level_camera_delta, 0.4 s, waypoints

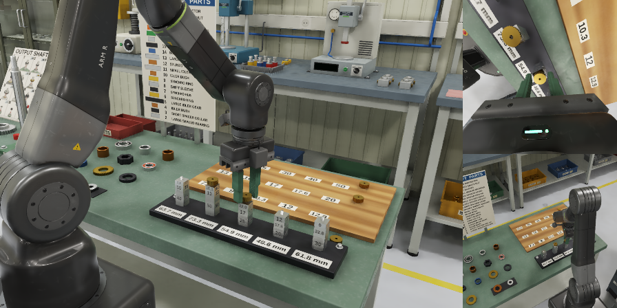R 40 391 761, 0 100 0, 79 0 61, 32. Base. Camera 468, 1 37 93, 100 -2 0

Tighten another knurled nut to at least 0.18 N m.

R500499500500395500500 B500500500
